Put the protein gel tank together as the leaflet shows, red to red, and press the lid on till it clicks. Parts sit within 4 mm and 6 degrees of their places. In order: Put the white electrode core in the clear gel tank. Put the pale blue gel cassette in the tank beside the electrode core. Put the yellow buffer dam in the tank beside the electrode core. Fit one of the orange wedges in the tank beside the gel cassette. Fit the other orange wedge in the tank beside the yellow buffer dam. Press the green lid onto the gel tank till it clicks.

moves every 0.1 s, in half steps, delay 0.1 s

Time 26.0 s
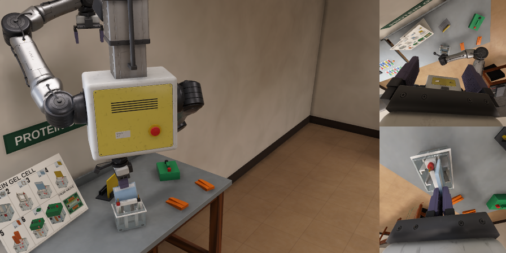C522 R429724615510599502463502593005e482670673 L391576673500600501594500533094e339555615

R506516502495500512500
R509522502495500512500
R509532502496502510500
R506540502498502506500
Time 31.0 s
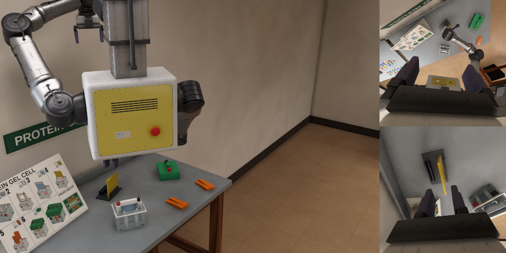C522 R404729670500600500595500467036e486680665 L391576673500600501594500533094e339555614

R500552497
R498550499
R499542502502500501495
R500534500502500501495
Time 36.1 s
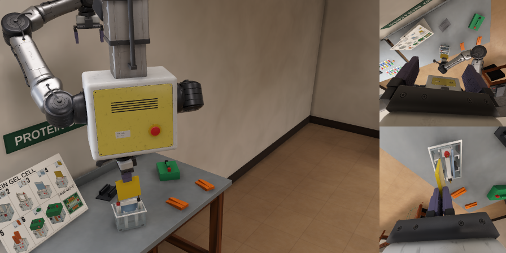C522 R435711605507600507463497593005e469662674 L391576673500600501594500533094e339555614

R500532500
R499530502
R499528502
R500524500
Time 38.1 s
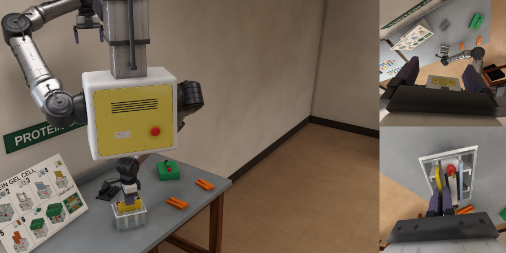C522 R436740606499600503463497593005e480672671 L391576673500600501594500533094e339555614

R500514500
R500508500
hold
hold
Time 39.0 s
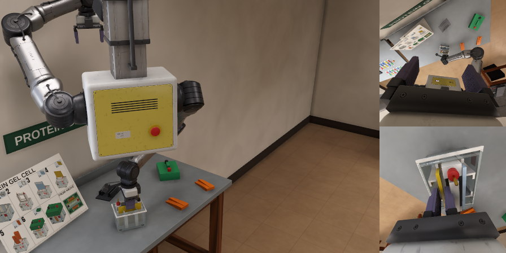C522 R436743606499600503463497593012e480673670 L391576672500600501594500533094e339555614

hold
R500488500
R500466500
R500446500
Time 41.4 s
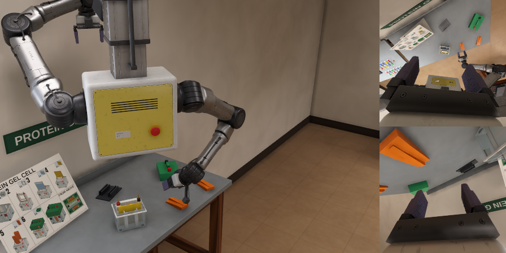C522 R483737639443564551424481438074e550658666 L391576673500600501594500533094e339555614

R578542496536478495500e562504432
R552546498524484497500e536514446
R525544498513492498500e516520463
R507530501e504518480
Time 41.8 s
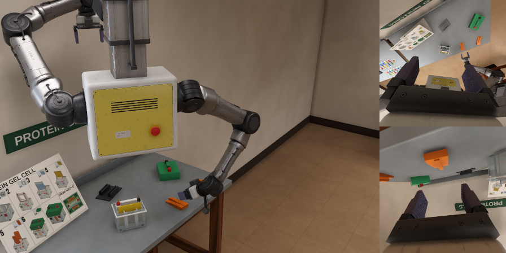C522 R498747638436553556434500425074e565660649 L391576673500600501594500533094e339555614

hold
R499502502
hold
hold
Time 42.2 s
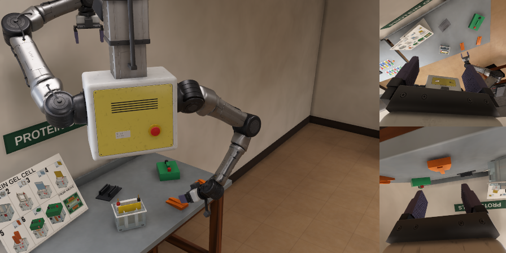C522 R498749638436553556434500425074e565661648 L391576673500600501594500533094e339555614

R492518506500500500492e495512493
R485538511500502500500e489528485
R480550514e487536478
R480554514499502502500e482538481
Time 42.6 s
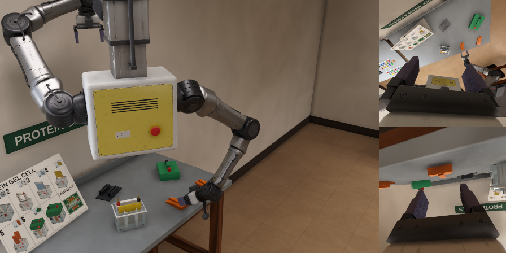C522 R496754639437553556434500425067e564664647 L391576673500600501594500533094e339555614

R488546511
R493532505500500500460
R498518499500500500460
R501508498500500500460
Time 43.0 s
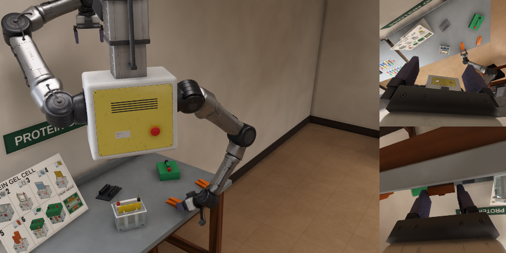C522 R493763641437553557433500426053e559671644 L391576673500600501594500533094e339555614

R502502501500500500460
R502502501498500499490
R502502501498500499490
R502502501500500500490
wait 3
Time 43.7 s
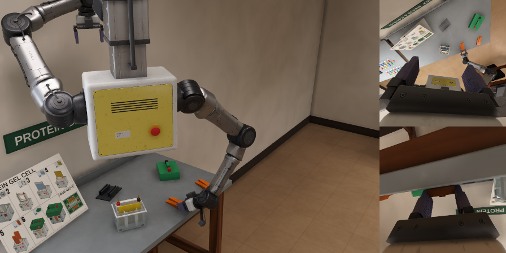C522 R493763641436552557433500426049e559672644 L391576673500600501594500533094e339555614

hold
R500478500
R497454500497500497500
R482436503491502495500
R459430504484504491500e517460523
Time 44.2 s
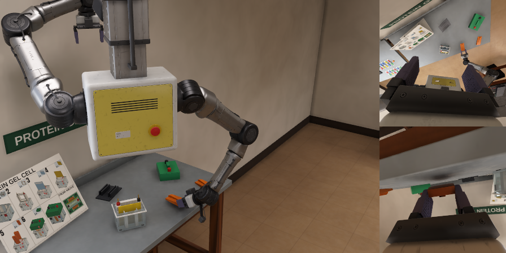C522 R493757641438555556433499426049e562668645 L391576673500600501594500533094e339555614

R438432504475504486500e500468534
R425436504470506482500e485478542
R422438501469506481500e468488546
R422440501467506480500e451494556
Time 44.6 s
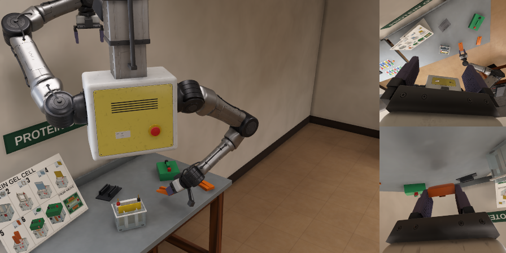C522 R479742642447571546429493430049e562661651 L391576673500600501594500533094e339555614

R422440501466508478500e436498564
R423440500466508478500e421498566
R423442494466510475500
R423444488463512473500
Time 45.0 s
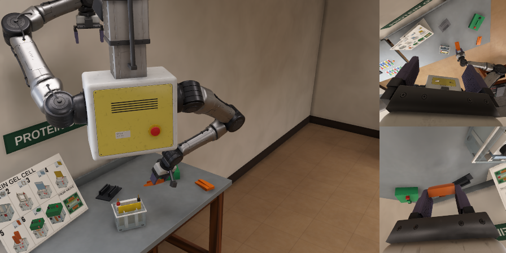C522 R462729642462588528424488436049e549660665 L391576673500600501594500533094e339555614

R422446480458512469500
R423450476456514465500
R427458465456516459500
R433466455453518456500
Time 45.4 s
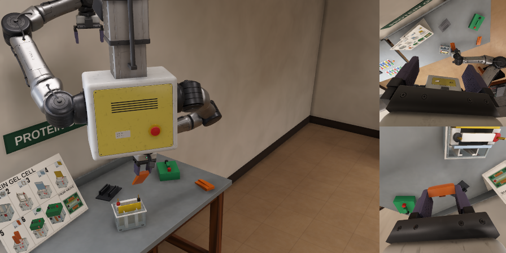C522 R443716637491600498414491450049e516659680 L391576673500600501594500533094e339555615

R440474448454518455500
R448482444457516455500
R452494445461514456500
R460506452468514461500
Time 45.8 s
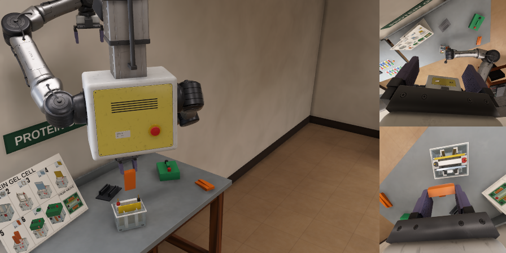C522 R431712625522591465408508461049e493664679 L391576673500600501594500533094e339555615

R474518469478508476500
R491526486491504489500
R500520497
hold
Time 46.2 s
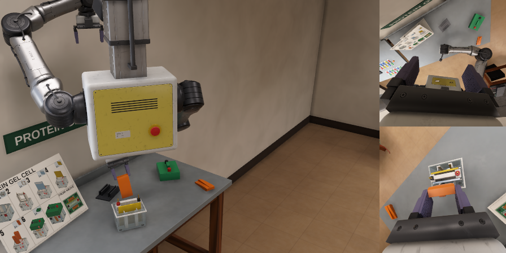C522 R427716621531584455408515464049e487668675 L391576673500600501594500533094e339555615

hold
hold
R503510497499498502500
R504520495497498503500
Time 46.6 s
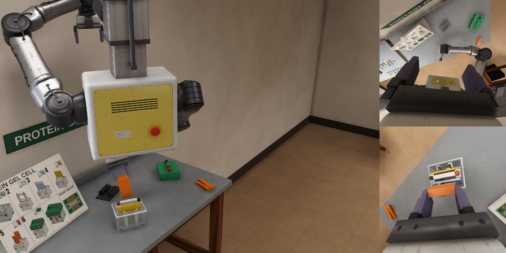C522 R427717621531584456408514464049e487668675 L391576673500600501594500533094e339555614

R502524494
R501524496
R497518497
R496510499
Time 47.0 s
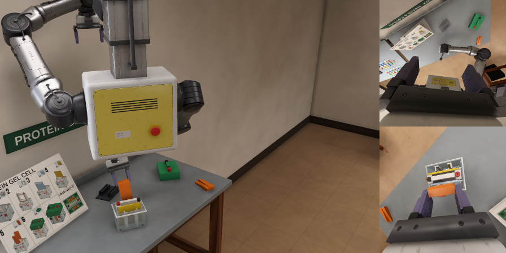C522 R428722620530584455408513463049e488670673 L391576673500600501594500533094e339555614

R494506498
R494506498
R500508500499500504500
R506512502496500510500
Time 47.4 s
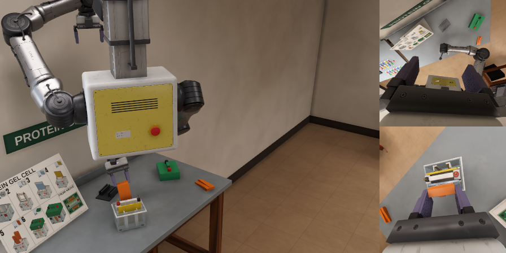C522 R427724619530584455408513463049e486671673 L391576673500600501594500533094e339555614

R510516504493500515500
R513520503494500516500
R510532504495500512500
R509544502496500507500
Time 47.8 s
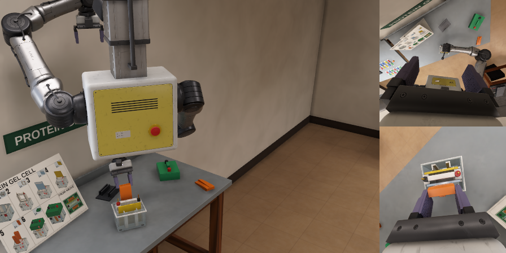C522 R429728620522585452407502463049e493673672 L391576673500600501594500533094e339555614

R504550501
R502548501
R500542500
R500534500
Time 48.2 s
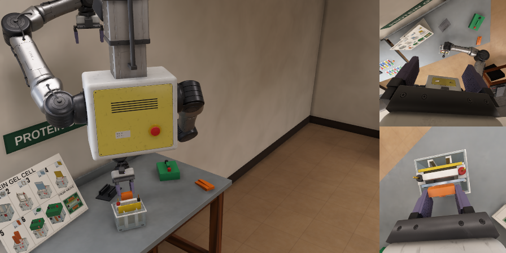C522 R430738621520585450407500463049e495676669 L391576673500600501594500533094e339555614

R500524500
R500514500
R500506500
hold
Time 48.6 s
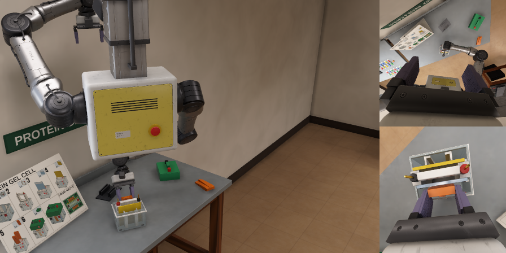C522 R430743620520585451407500462049e495678667 L391576673500600501594500533094e339555614

hold
R500500500500500500515
hold
hold
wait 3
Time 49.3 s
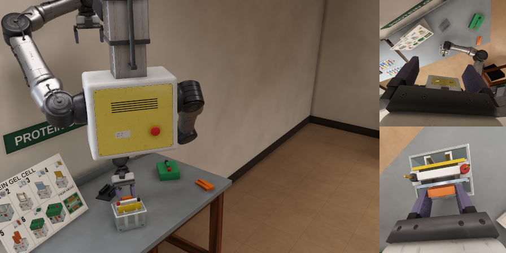C522 R430743620520585451407500462058e495678667 L391576673500600501594500533094e339555614

hold
hold
R499488502
R499468504
R512456513505500504500
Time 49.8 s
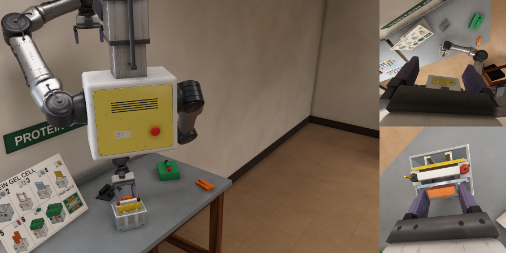C522 R430741620520585451407500463064e495677668 L391576672500600501594500533094e339555614

R534458525513500509500
R558472537522498514510
R577490546528496519500
R589500551531496522500
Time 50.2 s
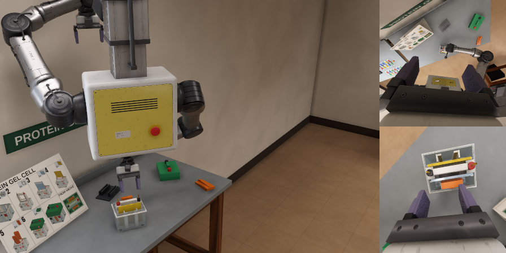C522 R437734626514590459408497462064e504672673 L391576673500600501594500533094e339555614

R590502552534496522500
R590502552534496522500
R589504551534496522500
R589504551535496520500
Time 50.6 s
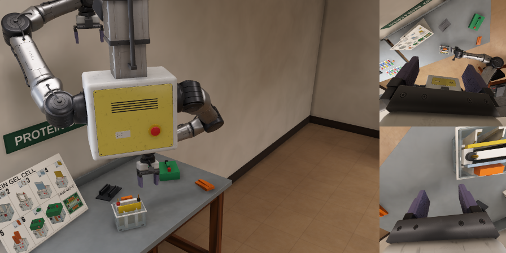C522 R456734637499599484410492458065e529664673 L391576673500600501594500533094e339555614

R587506552534496519500
R587506552534496519500
R589508553537496519500
R587510552537496519500
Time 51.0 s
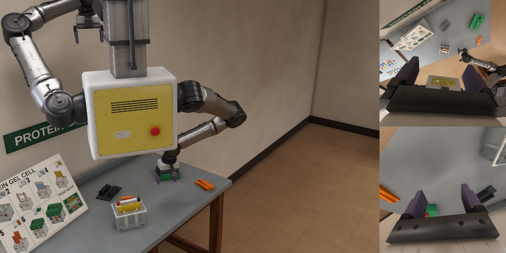C522 R478735650482598512413490452074e560652661 L391576673500600501594500533094e339555614

R587510552535498520500
R589510553537498519500
R590510552537496519500
R587512552537496519500
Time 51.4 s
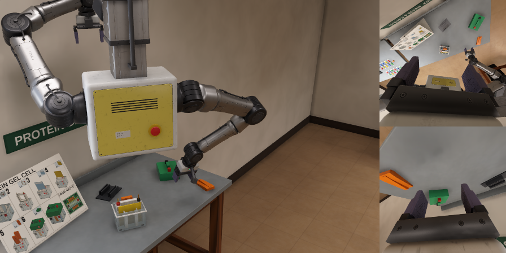C522 R498737661469587538415492448074e575643647 L391576673500600501594500533094e339555614

R586512551537498516500
R583512548537498516500
R584512547535498517500e513494479
R578516544534498516500e502506491
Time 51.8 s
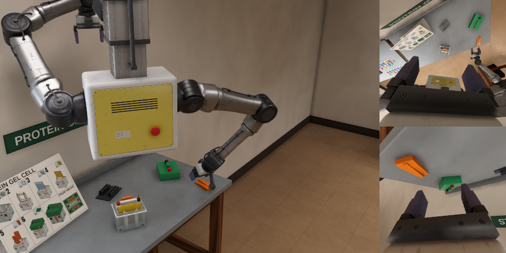C522 R517740672458570558417496444074e581639640 L391576673500600501594500533094e339555614

R567526539529498515500
R547536528522498511500
R524538513
R507530504504500501500
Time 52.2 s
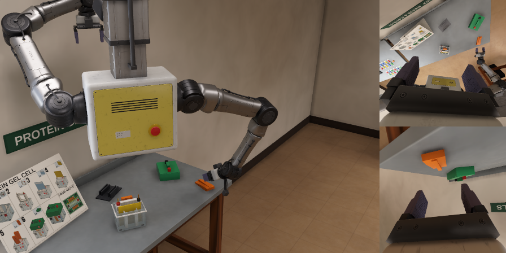C522 R530746679451553569418499442074e579646640 L391576673500600501594500533094e339555615

hold
R500504500
hold
hold
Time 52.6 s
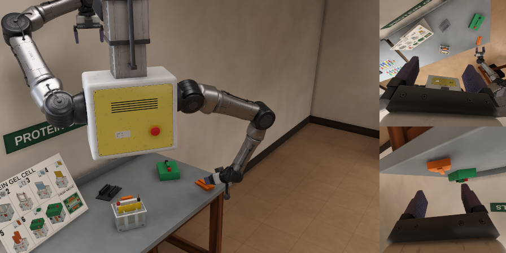C522 R531749679451553570418500443074e578648640 L391576673500600501594500533094e339555615

hold
R493516508500500500492
R488534516
R483546520
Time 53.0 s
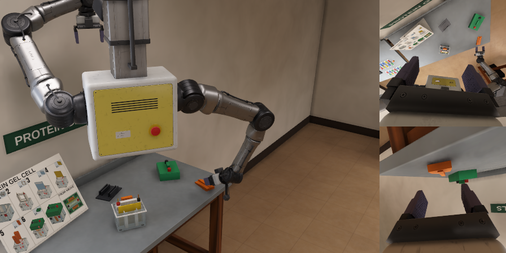C522 R530752680451553570418500443074e577649640 L391576673500600501594500533094e339555615

R484550518
R491544511498502499500
R496532505498502499460
R500518503500500500460
